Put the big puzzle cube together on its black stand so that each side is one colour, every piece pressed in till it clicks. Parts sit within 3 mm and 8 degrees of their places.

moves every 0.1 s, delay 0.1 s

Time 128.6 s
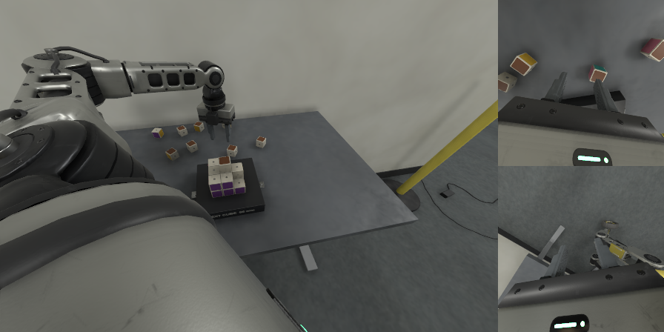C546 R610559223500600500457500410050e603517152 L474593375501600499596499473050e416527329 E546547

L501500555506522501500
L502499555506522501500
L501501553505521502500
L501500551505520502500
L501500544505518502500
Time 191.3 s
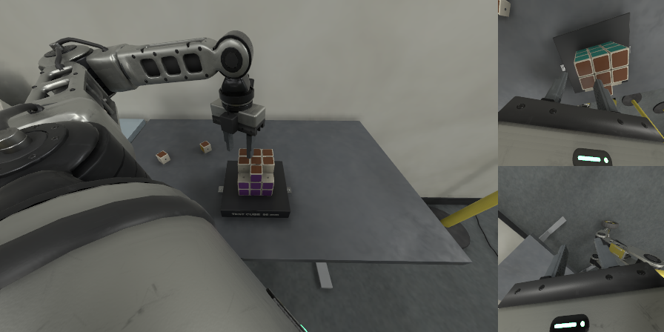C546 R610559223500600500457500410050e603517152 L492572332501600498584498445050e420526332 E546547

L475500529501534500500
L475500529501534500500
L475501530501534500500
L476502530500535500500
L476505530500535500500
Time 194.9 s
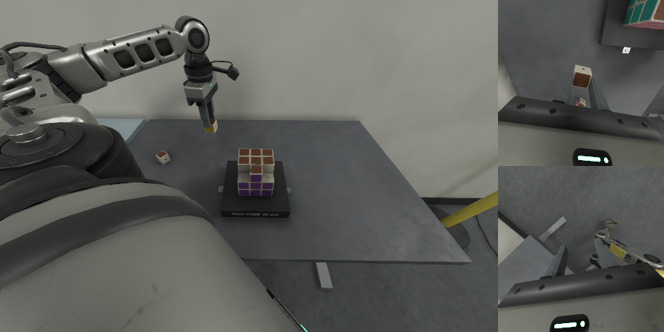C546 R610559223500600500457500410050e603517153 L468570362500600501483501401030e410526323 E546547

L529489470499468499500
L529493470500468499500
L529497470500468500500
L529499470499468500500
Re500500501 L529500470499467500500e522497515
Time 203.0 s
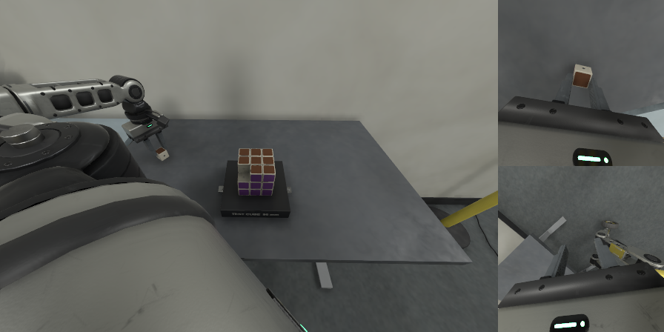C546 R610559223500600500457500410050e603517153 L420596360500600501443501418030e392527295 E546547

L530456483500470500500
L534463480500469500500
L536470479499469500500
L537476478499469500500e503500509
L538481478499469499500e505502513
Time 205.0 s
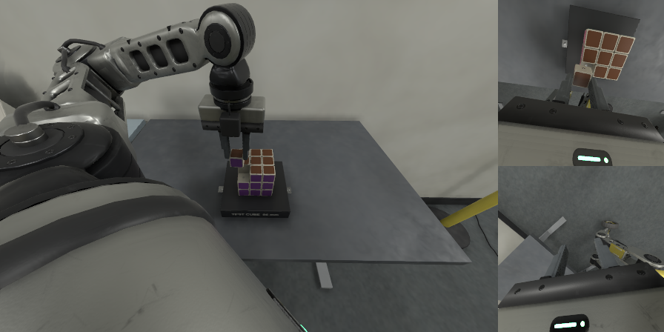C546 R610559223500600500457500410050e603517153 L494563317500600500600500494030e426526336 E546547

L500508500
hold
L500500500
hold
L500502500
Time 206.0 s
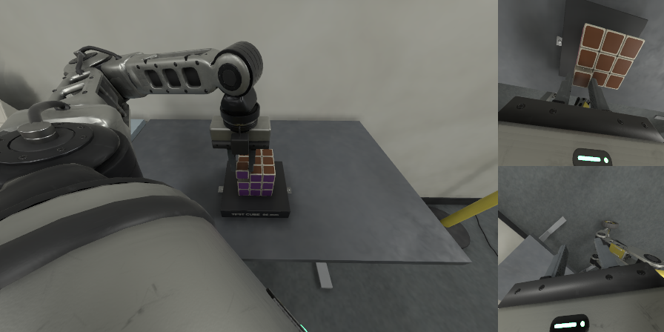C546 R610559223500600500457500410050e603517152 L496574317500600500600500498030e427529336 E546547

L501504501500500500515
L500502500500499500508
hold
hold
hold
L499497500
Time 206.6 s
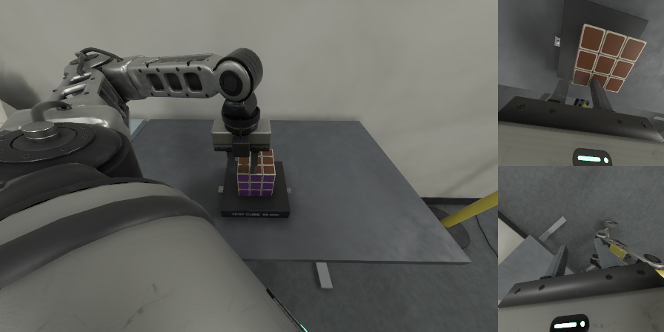C546 R610559223500600500457500410050e603517152 L496575317500600500600500499038e427529336 E546547

L496495501
L488496502
L481500503
L485505502
L494509500
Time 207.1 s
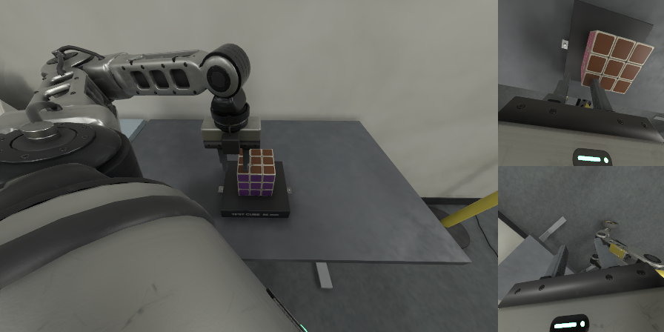C546 R610559223500600500457500410050e603517152 L491574318500600500600500499038e421528332 E546547

L500507500
hold
hold
L500497500
L499487502
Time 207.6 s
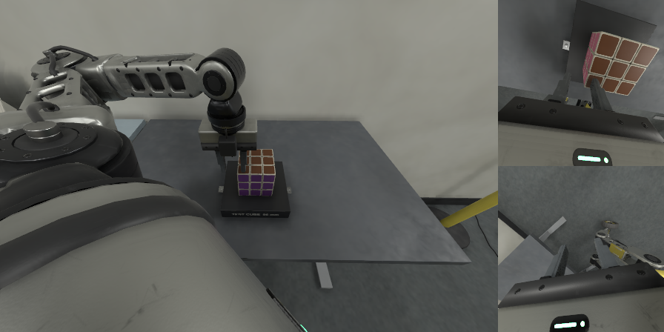C546 R610559223500600500457500410050e603518153 L490575318501600501600499499038e419528331 E546547

L495473510
L487465519500500501540
L477470534500500501540
L471480545500501500540
L470490545
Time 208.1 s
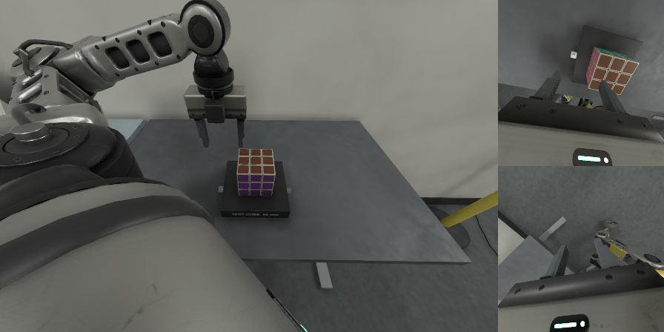C546 R610559223500600500457500410050e603517153 L483561329500600500600500499080e414525327 E546547

L474497539e486500488
L481500529e493503493
L488500518
L494500508
hold
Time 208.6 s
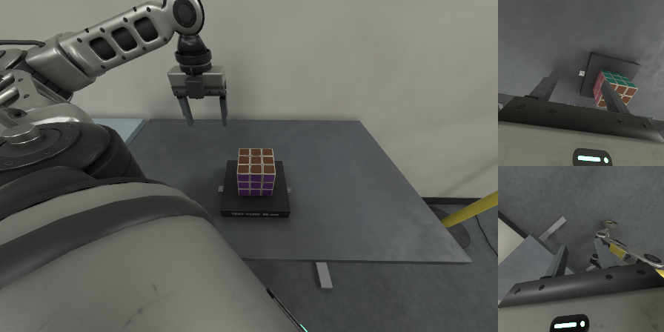C546 R610559223500600500457500410050e603517152 L472559345500600500600500498080e407525321 E546547

hold
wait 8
L500500501
hold
hold
hold
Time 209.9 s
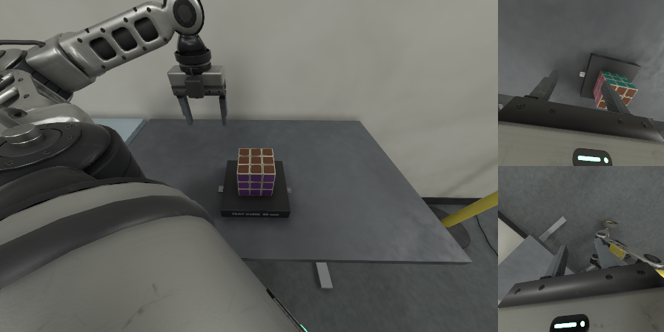C546 R610559223500600500457500410050e603517153 L472559345500600500600500498080e407525321 E546547

hold
hold
hold
hold
hold
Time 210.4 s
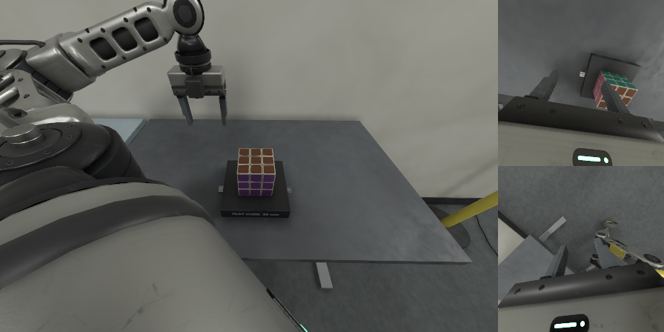C546 R610559223500600500457500410050e603517153 L472559345500600500600500498080e407525321 E546547

done
